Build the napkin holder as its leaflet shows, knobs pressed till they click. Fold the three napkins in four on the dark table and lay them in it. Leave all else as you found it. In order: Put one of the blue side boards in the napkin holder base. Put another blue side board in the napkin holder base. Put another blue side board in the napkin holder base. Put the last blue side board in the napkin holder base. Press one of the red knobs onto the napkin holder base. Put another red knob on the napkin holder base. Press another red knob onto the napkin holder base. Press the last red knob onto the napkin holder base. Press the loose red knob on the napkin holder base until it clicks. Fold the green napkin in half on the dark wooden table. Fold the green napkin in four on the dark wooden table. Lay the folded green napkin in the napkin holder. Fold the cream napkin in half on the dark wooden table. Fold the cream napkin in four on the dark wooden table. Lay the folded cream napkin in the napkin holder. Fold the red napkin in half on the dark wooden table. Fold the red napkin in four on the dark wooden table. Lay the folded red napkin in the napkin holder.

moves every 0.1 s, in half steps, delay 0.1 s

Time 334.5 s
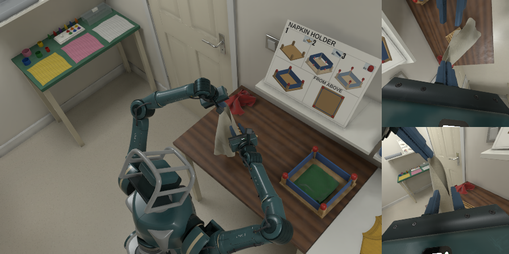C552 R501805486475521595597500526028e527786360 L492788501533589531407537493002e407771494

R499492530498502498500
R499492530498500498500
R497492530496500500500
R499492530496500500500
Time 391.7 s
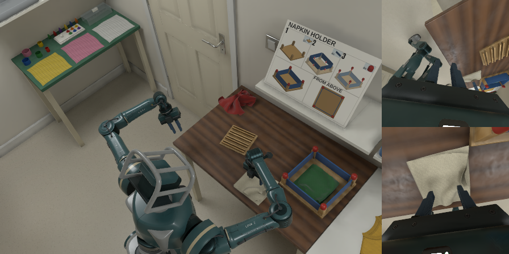C552 R520887463503600498571496430056e538826389 L427868534529591469596474513026e347830515

R464512538498500498500
R469516533
R477518528498500500500
R484518520
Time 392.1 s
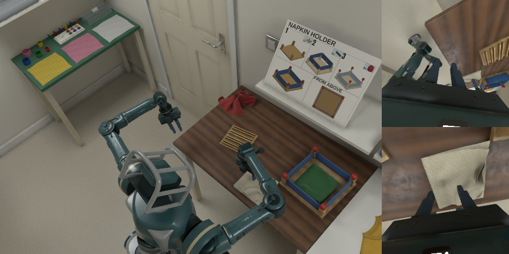C552 R513890471504600496571494430056e533828400 L427868534529591469596474513026e347830515

R489516511
R495512507
R496508504
hold
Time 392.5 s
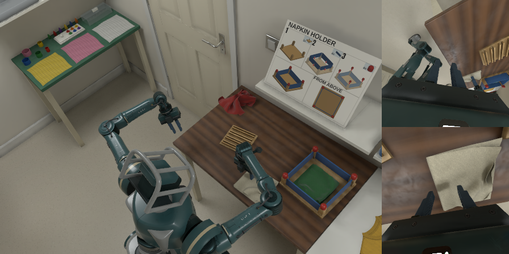C552 R511893474504600496571494430056e531829404 L428868534529591469596474513026e347830515

hold
hold
R500504500
R500510500
R500516498
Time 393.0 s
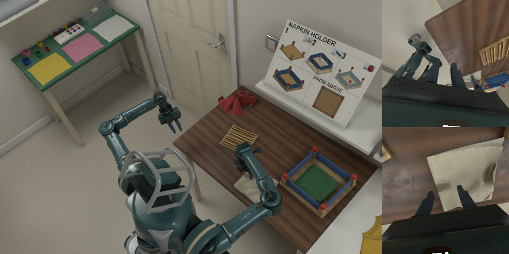C552 R511893474504600496571494430056e531830404 L427868534529591469596474513026e347830515

R500520498
R500520500
R500518502
R500516500
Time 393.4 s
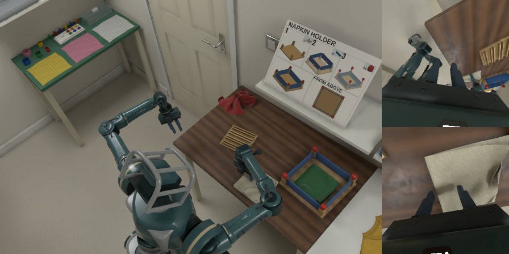C552 R511897474504600496571494430056e531832404 L428868534529591469596474513026e347830515

R500516500
R500512500
R500508500
R500506500
